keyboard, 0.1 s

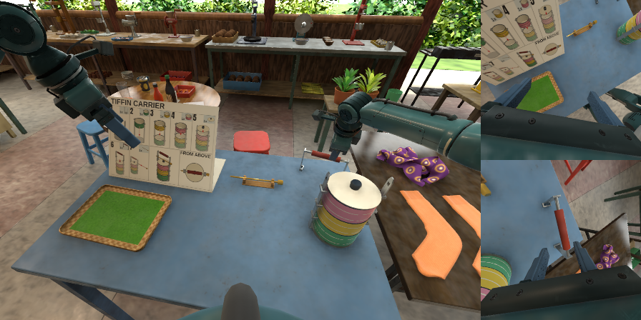R 314 416 546, 16 91 38, 38 -41 83, 48. L -255 238 387, 31 92 23, 64 -1 -77, 109. Base. Head 0 40. Camera 1390, 0 64 77, 100 0 0

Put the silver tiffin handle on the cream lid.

R> a1 f1 w1
